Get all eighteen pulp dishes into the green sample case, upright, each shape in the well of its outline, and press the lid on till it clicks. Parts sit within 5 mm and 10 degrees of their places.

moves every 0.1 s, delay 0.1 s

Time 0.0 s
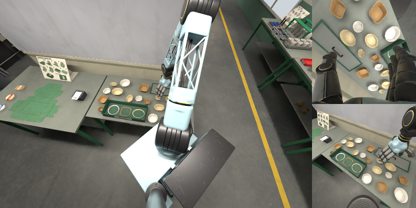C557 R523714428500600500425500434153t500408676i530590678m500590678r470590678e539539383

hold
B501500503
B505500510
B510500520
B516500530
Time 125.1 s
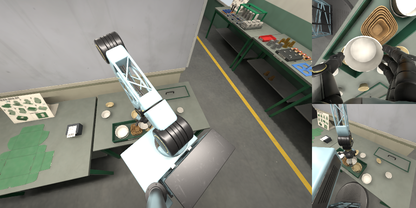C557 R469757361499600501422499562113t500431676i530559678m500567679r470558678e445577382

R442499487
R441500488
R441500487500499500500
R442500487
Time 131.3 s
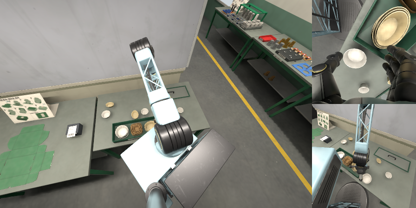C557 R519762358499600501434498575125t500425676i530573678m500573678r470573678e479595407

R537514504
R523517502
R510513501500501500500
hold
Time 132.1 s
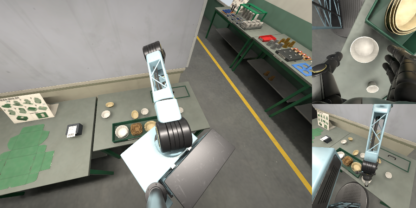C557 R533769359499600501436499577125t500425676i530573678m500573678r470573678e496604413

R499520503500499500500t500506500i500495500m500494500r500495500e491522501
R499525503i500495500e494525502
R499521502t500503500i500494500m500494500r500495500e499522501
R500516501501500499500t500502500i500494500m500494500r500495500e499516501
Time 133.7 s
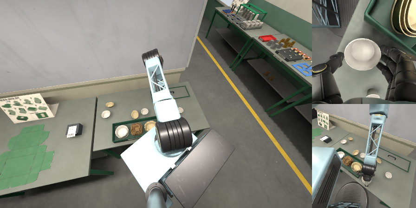C557 R533781360500600501435499576106t500431676i530552678m500560678r470552678e493616413

Rr500495500
Rr500495500
Rt500510500i500498500m500498500r500499500
Rt500513500i500497500m500496500r500499500
Rt500513500i500496500r500498499
Rr500495499
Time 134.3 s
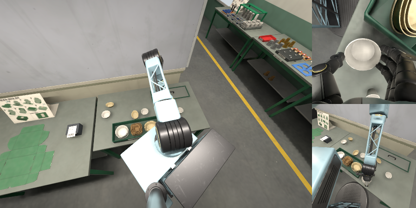C557 R533781360500600501435499576102t500434675i530553678m500559678r470550678e493616413

Rt500509501i500495500m500496501
R500498500r500495500
R500488500
R500476500
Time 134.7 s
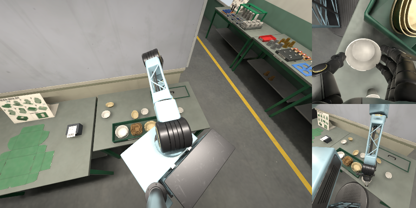C557 R533780360500600501435499576100t500436675i530553678m500559678r470550678e493616413

R497463500
R492455499
R478456497
R463464496499499500500
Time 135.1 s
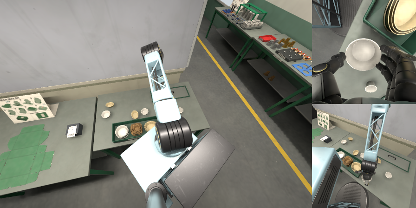C557 R531767360500600502435498576100t500436676i530553678m500559678r470550678e492602411

R449479494499498500500
R443491494500498500500e443483476
R440499494500497501500e441491474
R440500494e446489472
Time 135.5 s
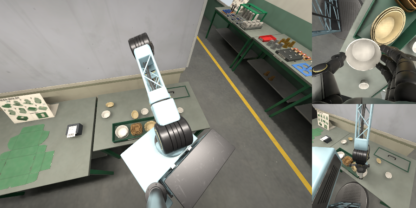C557 R513757359500600501434499575100t500436676i530553678m500559678r470549678e475588404

R441500494499497500500e451487470
R441500494500497500500
R440499495500497501500
R441500494
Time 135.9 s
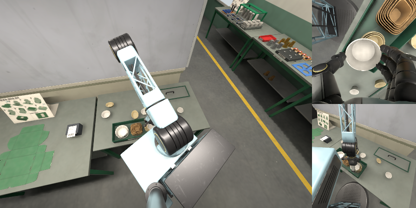C557 R489757357500600501431499573100t500436676i530552678m500559678r470549678e454583391

R441500494500498501500
R441500494500497501500
R441499494
R441499494500498500500
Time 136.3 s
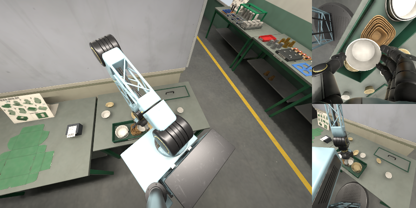C557 R465757354499600501429498570100t500436676i530552678m500559678r470549678e439577377

R441499495500497500500
R441500494
R441499494500498501500
R442500494500498501500
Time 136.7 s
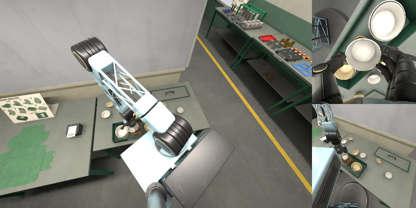C557 R441757352499600501427499568100t500436676i530552678m500559678r470549678e428573363

R444503495500497501500
R450508495
R463514496500498500500
R478518498
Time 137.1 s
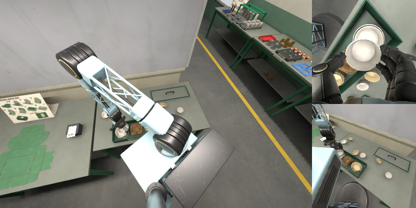C557 R418758350498600501425498566100t500436676i530552678m500559678r470550678e419573351

R491513500
hold
hold
hold
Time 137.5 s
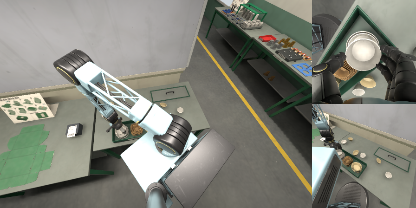C557 R412763349499600501424499565100t500436676i530552678m500559678r470550678e416578349

R500500500
hold
hold
hold
R501509499
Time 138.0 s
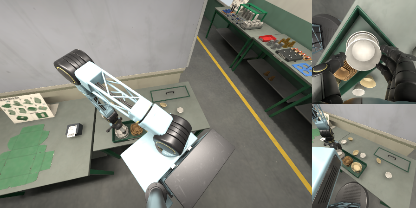C557 R412763349498600501424498565100t500436676i530552678m500559678r470550678e416578349

R501518498
R501523498500500499500
R499519499
R500514499
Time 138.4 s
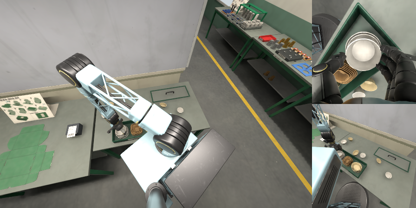C557 R413769349499600501424499565100t500436676i530552678m500559678r470550678e414584349

R500509500
R500505500
hold
hold
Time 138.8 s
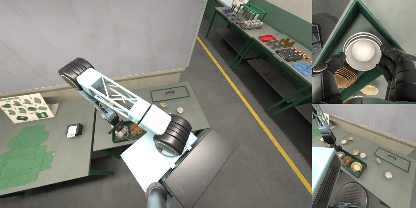C557 R412774349499600501424499565100t500436676i530552678m500559678r470550678e412588349

hold
Rt500494499i500505500m500505500r500505500
hold
Rt500494499
Rt500495499i500505500m500505500r500505500
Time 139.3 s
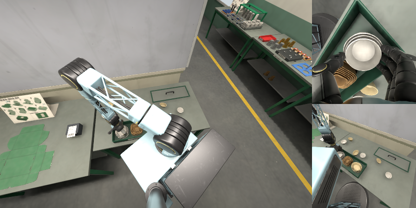C557 R412774349499600501424499565105t500433675i530555678m500562679r470552678e412588349

Rt500498500i500505500m500505499r500505500
Ri500505500r500505500
Ri500505500m500504500r500505500
Rt500501501i500505500r500505500
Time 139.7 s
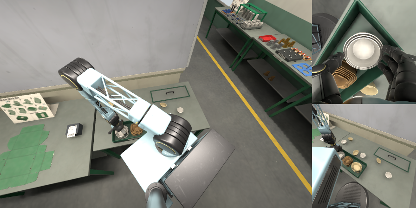C557 R412774349499600501424499565115t500429675i530561678m500567678r470558678e412588349

Ri500504500m500502500r500504500
Rt500500501i500504500m500502500r500504500
Ri500503500m500501500
Rt500499500i500503500
R500498500t500501500i500501500m500497500r500504500
R500487501r500503500
R497476503
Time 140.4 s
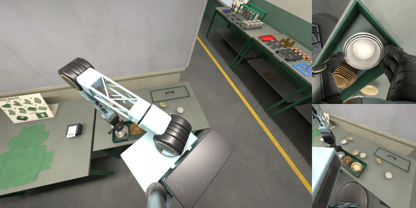C557 R412773349499600501424499565116t500430676i530567678m500569678r470565678e412588349

R487472512500495500500
R477475522500489500500
R468485531500484500500
R464494535500482500500
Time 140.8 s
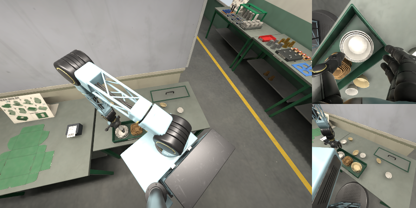C557 R406762355499600501418498557114t500430676i530567678m500568678r470566678e415578349

R462499536500482500500
R462499536500482500500
R462499536501482500500
R462500536501482501500
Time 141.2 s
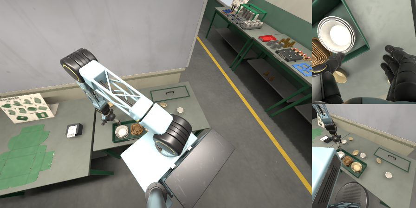C557 R391762369499600500406499534114t500430676i530567678m500568678r470566678e418580354

R462500535500482501500
R463500536500482501500
R463500537500481501500
R463501535501482501500
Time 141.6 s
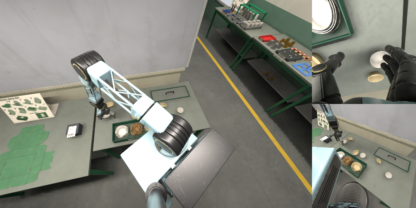C557 R375762384499600500400499508114t500430676i530567678m500568678r470566678e421587362

R464504533501483501500
R468508529500485501500
R477514522500489501500
R486517514501494501500
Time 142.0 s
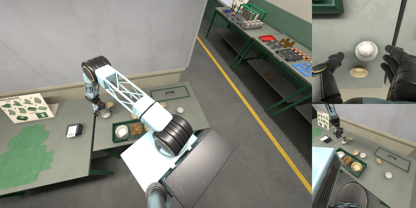C557 R361764397499600499401499485114t500430676i530567678m500568678r470566678e423598370

R494512505
hold
R500500500
R500500500500500500500
